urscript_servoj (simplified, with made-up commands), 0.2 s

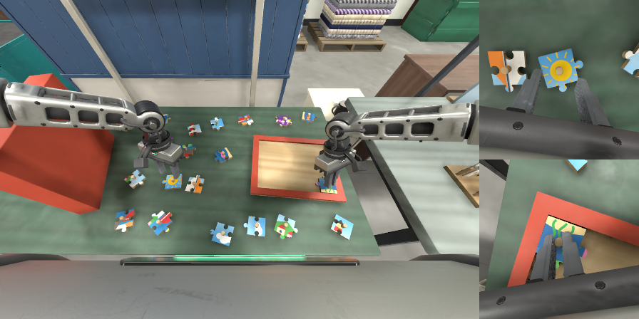R joints 84 50 -121 97 -90 77 -159, 339 -306 36, -36 -18 -92, -45 89 -1, 10. L joints 91 46 -123 105 -91 69 -143, 364 235 64, -19 8 -98, 36 93 1, 44. Torso joints 473. Base. Head 0 57. Camera 109 1 533, 55 0 -84, 0 -100 0
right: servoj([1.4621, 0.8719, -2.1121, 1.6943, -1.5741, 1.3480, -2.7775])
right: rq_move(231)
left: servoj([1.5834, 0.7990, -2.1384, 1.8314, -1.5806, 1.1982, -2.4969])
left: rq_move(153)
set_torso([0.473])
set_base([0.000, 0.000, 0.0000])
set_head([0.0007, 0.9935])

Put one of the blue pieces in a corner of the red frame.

right: servoj([1.4758, 0.8863, -2.1095, 1.7179, -1.5735, 1.3570, -2.7715])
right: rq_move(255)
left: servoj([1.5855, 0.8011, -2.1383, 1.8346, -1.5807, 1.1992, -2.4963])
